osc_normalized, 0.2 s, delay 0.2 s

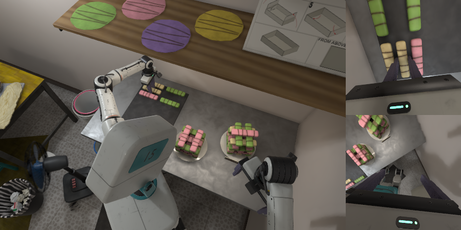R 383 -180 412, 0 0 -100, 0 -100 0, 128. L 348 662 23, 0 0 -100, -78 -63 0, 32. Base. Camera 111 -200 1175, 20 46 -86, 89 -45 -3

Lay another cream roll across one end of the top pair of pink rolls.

[0.000, 0.000, 0.000, 0.000, 0.000, 0.000, -1.00, 0.016, -0.136, 0.160, 0.000, 0.000, 0.000, 0.51, 0.000, 0.000, 0.000]
